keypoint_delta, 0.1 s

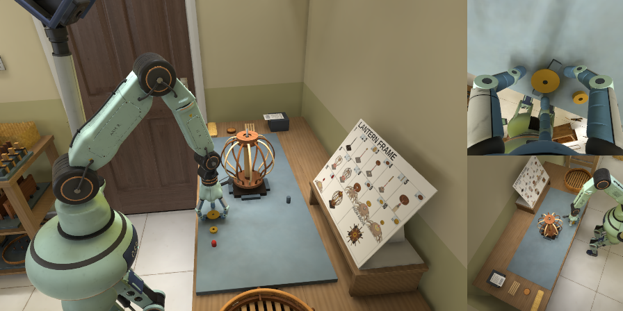R -118 811 913, 0 100 0, 7 0 -100, 69, tips 0 -43 147, 37 21 147, -37 21 147. Base. Camera 851, -2 52 86, 100 5 0

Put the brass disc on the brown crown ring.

R500500500500499493499499507t500506500i494497500m505497500 B500500500
